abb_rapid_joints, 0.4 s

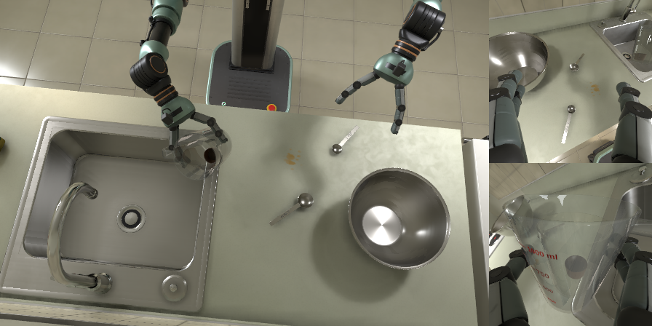R joints 23 2 84 47 -61 71, 687 -104 308, 64 62 -45, 43 -78 -46, 105, tips 0 -61 146, 12 62 147, -12 59 147. L joints 9 44 118 54 -62 86, 588 295 408, 74 -35 -57, -43 -90 0, 126, tips 0 75 145, 12 -74 147, -12 -74 147. Torso joints 828. Camera 1047 2 1284, -32 1 -95, -9 100 4
T_ROB_R: MoveAbsJ [23.0,1.7,83.5,47.0,-60.9,70.8], vmax, fine, tool0;
T_ROB_R: g_MoveTo 104.6;
T_ROB_R: Set_thumb [0.0,-61.5,146.1];
T_ROB_R: Set_index [11.5,61.9,147.2];
T_ROB_R: Set_middle [-11.5,58.7,147.3];
T_ROB_L: MoveAbsJ [8.6,44.1,117.8,54.4,-62.4,86.4], vmax, fine, tool0;
T_ROB_L: g_MoveTo 126.1;
T_ROB_L: Set_thumb [0.0,75.1,145.4];
T_ROB_L: Set_index [11.5,-74.1,146.5];
T_ROB_L: Set_middle [-11.5,-74.1,146.5];
Set_torso [828.1];

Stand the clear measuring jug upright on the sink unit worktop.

T_ROB_R: MoveAbsJ [22.3,-1.1,80.1,57.6,-60.8,47.0], vmax, fine, tool0;
T_ROB_R: g_MoveTo 90.1;
T_ROB_R: Set_thumb [0.0,-22.0,144.1];
T_ROB_R: Set_index [11.5,30.9,148.2];
T_ROB_R: Set_middle [-11.5,27.7,147.1];
T_ROB_L: MoveAbsJ [8.5,44.2,117.9,54.5,-62.4,86.4], vmax, fine, tool0;
